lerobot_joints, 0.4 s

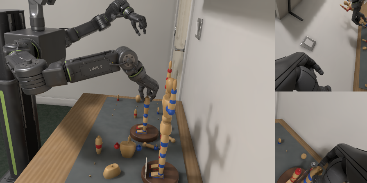R joints 89 53 -77 81 88 -64 15, 627 -264 183, -5 17 -99, 96 27 0, 9, tips 13 23 105, 13 52 106, 5 37 53, -8 35 47, -19 35 43. L joints 116 56 -82 109 83 -63 17, 542 167 371, 42 1 -91, -72 61 -33, 17, tips 13 -19 104, 12 -60 105, 6 -37 62, -8 -33 55, -18 -33 50. Torso joints 588. Base. Camera 672 -1070 538, -10 92 -38, 99 13 6
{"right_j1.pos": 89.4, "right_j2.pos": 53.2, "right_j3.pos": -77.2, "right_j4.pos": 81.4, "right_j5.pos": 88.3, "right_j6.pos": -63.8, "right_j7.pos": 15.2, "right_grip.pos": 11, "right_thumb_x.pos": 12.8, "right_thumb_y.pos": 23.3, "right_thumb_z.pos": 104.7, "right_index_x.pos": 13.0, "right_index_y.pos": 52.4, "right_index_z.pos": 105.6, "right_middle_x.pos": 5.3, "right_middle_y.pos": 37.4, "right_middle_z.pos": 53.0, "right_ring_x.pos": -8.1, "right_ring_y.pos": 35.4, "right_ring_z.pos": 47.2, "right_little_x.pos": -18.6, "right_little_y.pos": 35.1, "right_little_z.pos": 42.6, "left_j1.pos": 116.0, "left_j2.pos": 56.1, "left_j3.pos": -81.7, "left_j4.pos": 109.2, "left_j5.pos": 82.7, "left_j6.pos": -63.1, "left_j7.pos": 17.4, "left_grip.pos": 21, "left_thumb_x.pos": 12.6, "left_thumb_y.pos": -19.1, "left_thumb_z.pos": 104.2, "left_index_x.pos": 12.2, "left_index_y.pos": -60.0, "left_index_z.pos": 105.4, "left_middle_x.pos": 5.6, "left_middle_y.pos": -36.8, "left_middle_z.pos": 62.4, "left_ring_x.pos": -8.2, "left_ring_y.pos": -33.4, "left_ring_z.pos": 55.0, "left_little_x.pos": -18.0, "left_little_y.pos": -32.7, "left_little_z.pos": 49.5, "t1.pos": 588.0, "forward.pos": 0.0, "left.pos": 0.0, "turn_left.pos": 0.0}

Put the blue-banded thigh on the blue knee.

{"right_j1.pos": 89.0, "right_j2.pos": 53.2, "right_j3.pos": -77.3, "right_j4.pos": 81.5, "right_j5.pos": 88.1, "right_j6.pos": -63.4, "right_j7.pos": 15.2, "right_grip.pos": 0, "right_thumb_x.pos": 14.8, "right_thumb_y.pos": 35.3, "right_thumb_z.pos": 101.7, "right_index_x.pos": 15.1, "right_index_y.pos": 41.3, "right_index_z.pos": 102.4, "right_middle_x.pos": 5.3, "right_middle_y.pos": 37.4, "right_middle_z.pos": 52.9, "right_ring_x.pos": -9.1, "right_ring_y.pos": 36.4, "right_ring_z.pos": 47.2, "right_little_x.pos": -18.4, "right_little_y.pos": 35.1, "right_little_z.pos": 42.5, "left_j1.pos": 116.0, "left_j2.pos": 56.1, "left_j3.pos": -81.7, "left_j4.pos": 109.2, "left_j5.pos": 82.7, "left_j6.pos": -63.1, "left_j7.pos": 17.4, "left_grip.pos": 21, "left_thumb_x.pos": 12.8, "left_thumb_y.pos": -19.7, "left_thumb_z.pos": 104.2, "left_index_x.pos": 12.2, "left_index_y.pos": -59.8, "left_index_z.pos": 105.4, "left_middle_x.pos": 5.5, "left_middle_y.pos": -36.8, "left_middle_z.pos": 62.5, "left_ring_x.pos": -8.2, "left_ring_y.pos": -33.4, "left_ring_z.pos": 55.0, "left_little_x.pos": -17.8, "left_little_y.pos": -32.6, "left_little_z.pos": 49.2, "t1.pos": 588.0, "forward.pos": 0.0, "left.pos": 0.1, "turn_left.pos": 0.0}
